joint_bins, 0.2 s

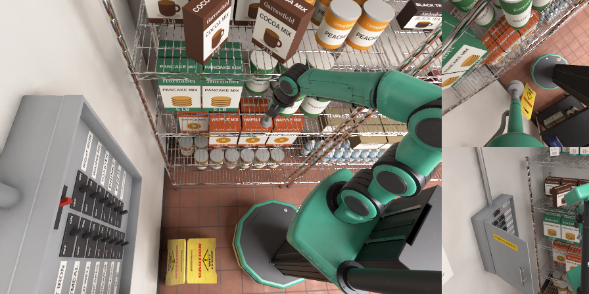R joints 6 7 -4 124 -4 46 -103, 427 -54 1216, 12 -7 -99, -98 -17 -11, 40. Torso joints 894. Camera 267 427 1976, 25 -35 -90, -73 -68 6

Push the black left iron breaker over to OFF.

106 116 126 133 125 120 135 255 128
